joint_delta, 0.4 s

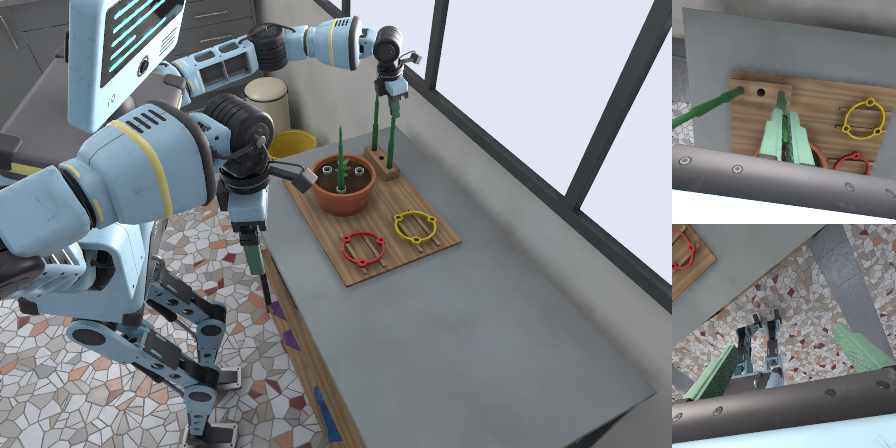R joints 10 138 36 117 141 -84 44, 345 -260 435, 0 0 -100, 0 -100 0, 110. L joints 117 35 -95 49 90 -84 30, 673 379 242, 17 5 -98, 26 -97 0, 7. Torso joints 460. Base. Camera 444 -769 986, 3 69 -72, 100 -6 -1

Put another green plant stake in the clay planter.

L535489516481499453490493 B500500500
